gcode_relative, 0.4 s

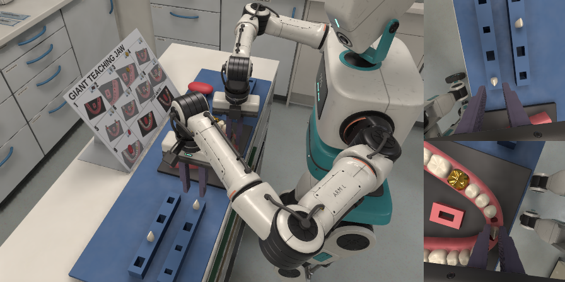R 369 48 72, 1 0 -100, -100 -5 -1, 16. L 434 297 126, 0 0 -100, 99 -13 0, 32. Base. Camera 298 786 799, 13 -70 -70, -98 -19 0

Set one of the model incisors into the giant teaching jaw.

T1 G91 G1 X0.1 Y0.1 Z1.3 A0.0 B0.0 C0.0 S26.9
